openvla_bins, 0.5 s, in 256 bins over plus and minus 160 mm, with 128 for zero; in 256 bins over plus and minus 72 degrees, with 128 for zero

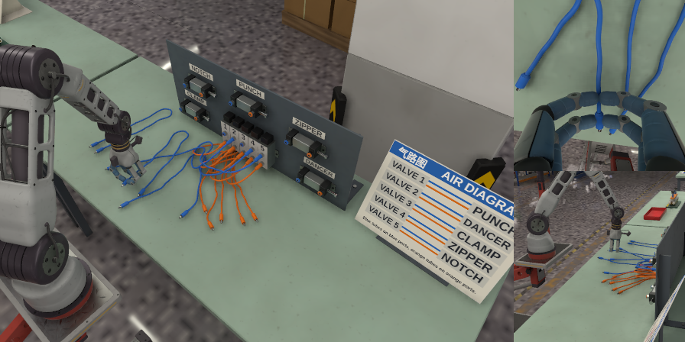R -445 29 1400, -2 73 69, 89 32 -32, 0, tips 18 -8 130, 18 8 129, -18 11 131, -18 -12 131. Base. Camera 1089, -2 -67 -74

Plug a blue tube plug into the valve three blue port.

145 115 114 127 111 111 0 128 128 128 128 128 128 128 128 128 128 128 128 128 128 128
